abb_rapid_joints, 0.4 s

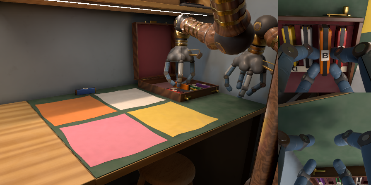R joints -19 -21 35 144 12 -109 -52, 405 -374 73, 28 -7 -96, 69 70 15, 60, tips 0 -40 179, 40 0 179, 0 40 179, -39 0 179. L joints -69 52 60 71 -44 -102 -21, 627 -207 67, -4 2 -100, -83 55 5, 29, tips 0 25 177, 24 -1 176, 1 -24 176, -23 1 176. Torso joints 390. Base. Camera -223 471 324, 85 -46 -28, -47 -88 3
T_ROB_R: MoveAbsJ [-19.0,-20.5,35.3,143.6,11.8,-109.2,-51.5], vmax, fine, tool0;
T_ROB_R: g_MoveTo 59.5;
T_ROB_R: Set_thumb [0.0,-39.5,178.6];
T_ROB_R: Set_index [39.6,-0.3,178.8];
T_ROB_R: Set_middle [0.0,39.6,179.2];
T_ROB_R: Set_ring [-39.3,0.3,178.8];
T_ROB_L: MoveAbsJ [-69.5,52.2,60.3,71.1,-44.4,-102.4,-20.6], vmax, fine, tool0;
T_ROB_L: g_MoveTo 29.2;
T_ROB_L: Set_thumb [0.0,24.9,176.8];
T_ROB_L: Set_index [23.7,-0.6,175.9];
T_ROB_L: Set_middle [1.3,-23.8,176.3];
T_ROB_L: Set_ring [-23.3,0.6,176.1];
Set_torso [390.1];
Set_base [0.0,0.0,0.0];

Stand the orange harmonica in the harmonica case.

T_ROB_R: MoveAbsJ [-19.0,-20.5,35.3,143.7,11.8,-109.4,-51.6], vmax, fine, tool0;
T_ROB_R: Set_thumb [0.0,-39.2,178.6];
T_ROB_R: Set_index [39.7,-0.3,178.8];
T_ROB_R: Set_middle [0.0,39.1,179.1];
T_ROB_R: Set_ring [-38.8,0.3,178.8];
T_ROB_L: MoveAbsJ [-69.2,52.6,61.2,69.8,-45.5,-100.7,-20.6], vmax, fine, tool0;
T_ROB_L: g_MoveTo 13.8;
T_ROB_L: Set_thumb [0.0,19.5,173.9];
T_ROB_L: Set_index [15.7,7.2,171.8];
T_ROB_L: Set_middle [-6.6,-15.7,172.2];
T_ROB_L: Set_ring [-15.3,-7.2,172.1];
Set_base [0.2,-0.1,0.0];
